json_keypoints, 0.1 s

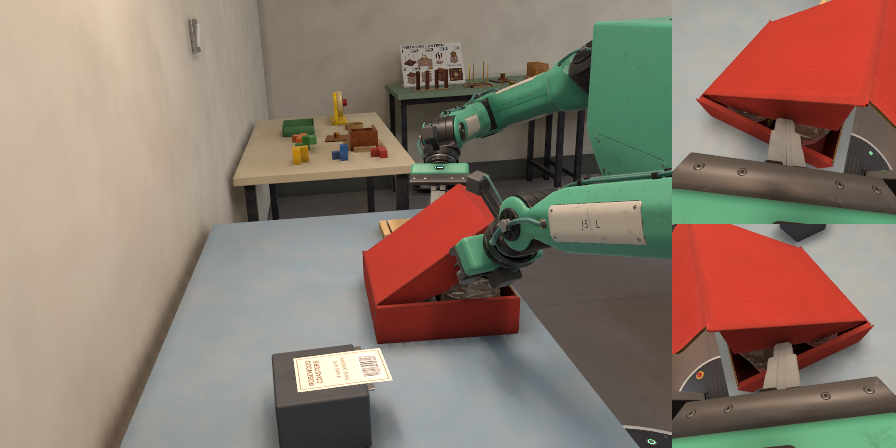R 437 -123 112, 21 73 -64, 96 -29 -1, 0. L 438 121 108, 23 -72 -65, -95 -31 0, 0. Base. Camera 645 960 492, -2 -95 -32, -100 4 -6
{"right": {"points": [410.8, -210.8, 189.4, 427.0, -119.8, 112.3, 446.2, -125.5, 112.1]}, "left": {"points": [409.9, 207.6, 185.9, 428.5, 117.7, 107.9, 447.5, 123.9, 108.0]}, "base": [0.0, 0.0, 0.000]}

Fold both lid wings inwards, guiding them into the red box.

{"right": {"points": [407.8, -227.3, 214.2, 419.6, -137.2, 134.6, 446.5, -144.9, 134.8]}, "left": {"points": [410.0, 207.3, 185.2, 426.2, 116.6, 107.3, 449.6, 124.1, 107.3]}, "base": [0.0, 0.1, 0.000]}
